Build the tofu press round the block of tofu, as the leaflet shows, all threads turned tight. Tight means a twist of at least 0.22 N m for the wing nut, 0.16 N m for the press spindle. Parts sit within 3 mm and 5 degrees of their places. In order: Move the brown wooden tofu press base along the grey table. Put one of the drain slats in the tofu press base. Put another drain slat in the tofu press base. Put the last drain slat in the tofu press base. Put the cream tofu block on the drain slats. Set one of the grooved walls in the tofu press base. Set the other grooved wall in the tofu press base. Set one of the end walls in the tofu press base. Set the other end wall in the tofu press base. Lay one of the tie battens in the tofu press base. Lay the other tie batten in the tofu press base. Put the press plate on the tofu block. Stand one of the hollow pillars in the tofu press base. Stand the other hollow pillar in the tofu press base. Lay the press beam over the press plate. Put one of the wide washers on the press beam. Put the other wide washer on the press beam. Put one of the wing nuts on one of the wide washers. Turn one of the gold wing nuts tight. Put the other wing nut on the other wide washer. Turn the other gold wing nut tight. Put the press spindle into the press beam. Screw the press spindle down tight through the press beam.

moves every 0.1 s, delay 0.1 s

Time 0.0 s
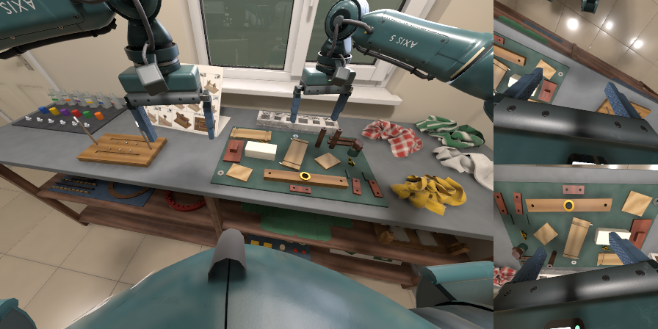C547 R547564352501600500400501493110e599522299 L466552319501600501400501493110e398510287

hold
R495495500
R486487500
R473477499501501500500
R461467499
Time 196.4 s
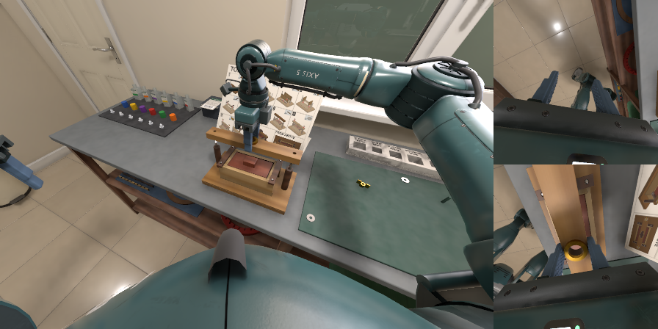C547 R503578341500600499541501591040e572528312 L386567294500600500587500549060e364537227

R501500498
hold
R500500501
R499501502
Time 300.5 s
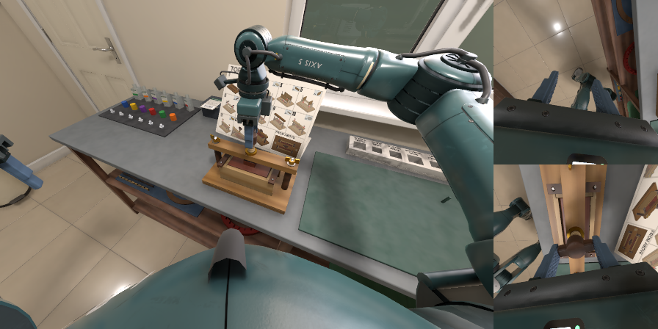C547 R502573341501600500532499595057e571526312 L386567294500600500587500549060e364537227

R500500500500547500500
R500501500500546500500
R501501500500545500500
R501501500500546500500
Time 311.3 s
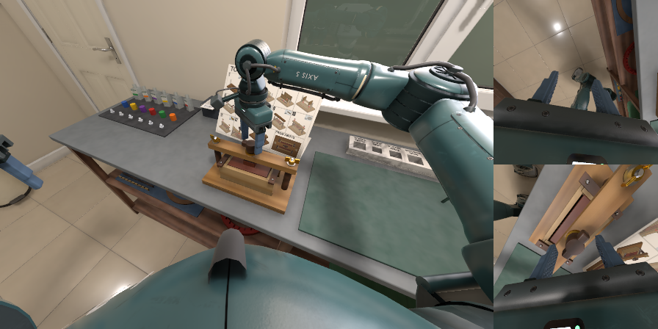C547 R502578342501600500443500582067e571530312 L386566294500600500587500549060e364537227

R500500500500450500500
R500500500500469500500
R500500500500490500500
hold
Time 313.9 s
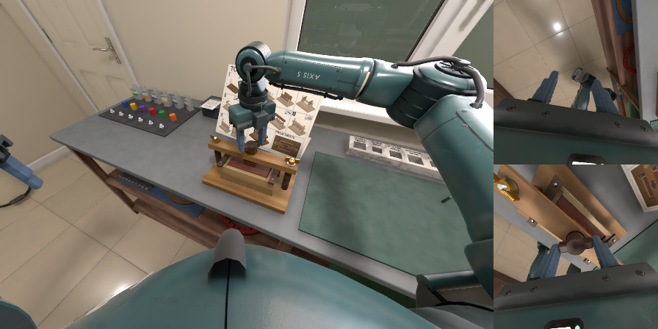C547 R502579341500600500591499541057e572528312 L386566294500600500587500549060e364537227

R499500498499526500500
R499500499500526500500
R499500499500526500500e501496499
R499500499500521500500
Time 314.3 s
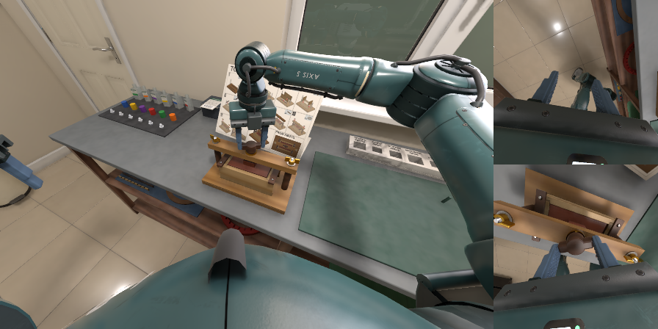C547 R502579341501600500600499503057e572527311 L386566294500600500587500549060e363537227

hold
hold
hold
R499500499500501501513
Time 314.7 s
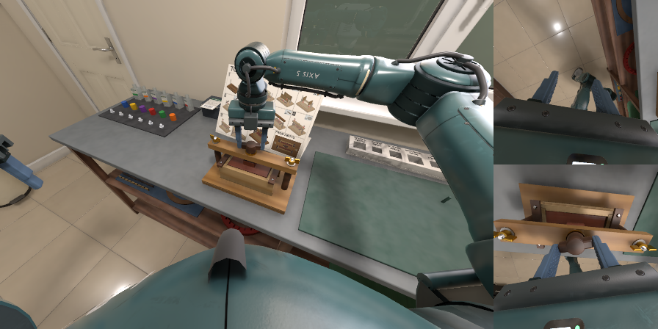C547 R502579341501600500600499490057e572527311 L386566294500600500587500549060e363537227

hold
hold
hold
hold
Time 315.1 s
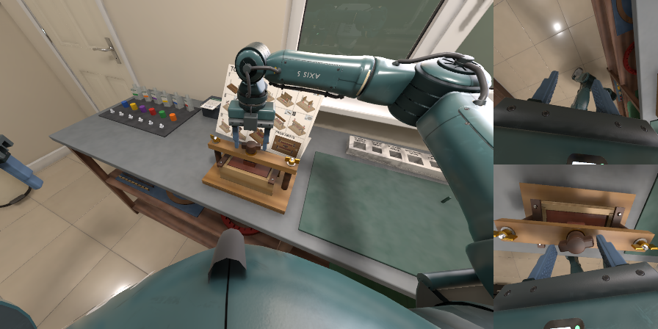C547 R502579340500600500599500489070e572527311 L386566294500600500587500549060e364537227

hold
R500489499
R499477497
R495465489
R491460479
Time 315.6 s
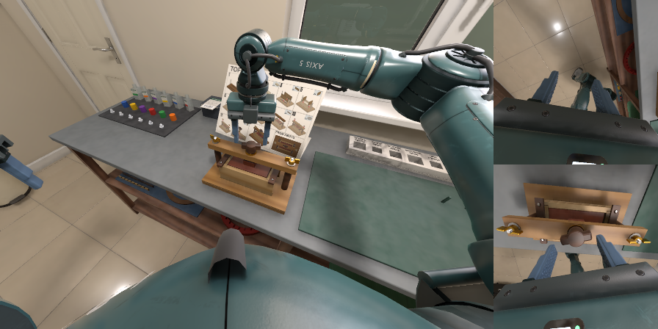C547 R502572339500600500599500489070e572524311 L386566294500600500587500549060e364537227

R487458472
R486462470
R489472476
R493482484
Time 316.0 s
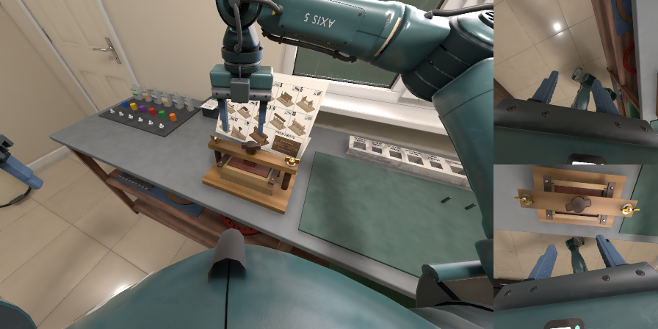C547 R496554327500600501599500489070e568514309 L386566294500600500587500549060e364537227

R497491492499500500500
hold
hold
hold
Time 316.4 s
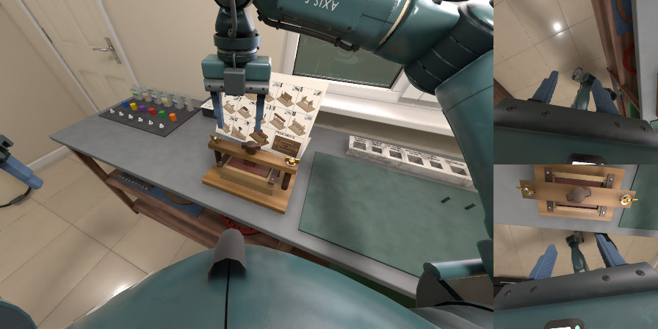C547 R495551325500600500599500489070e567512309 L386566294500600500587500549060e364537227

hold
hold
hold
hold
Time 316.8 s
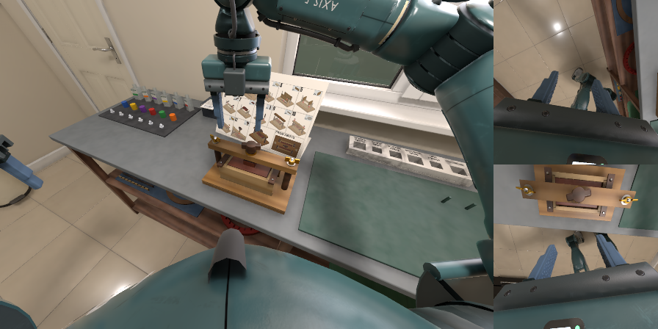C547 R495552325500600500599500489070e567512309 L386566294500600500587500549060e364537227

hold
hold
hold
hold
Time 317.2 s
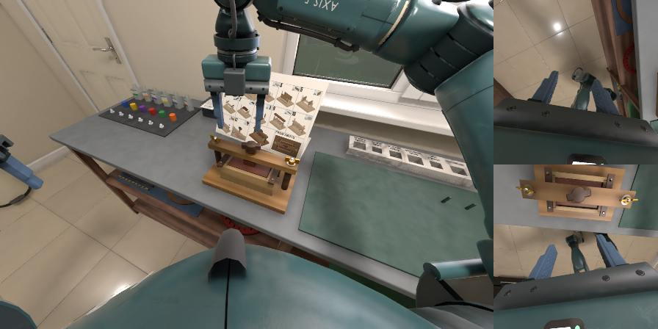C547 R495552325500600500599500489070e567512309 L386566294500600500587500549060e364537227

done
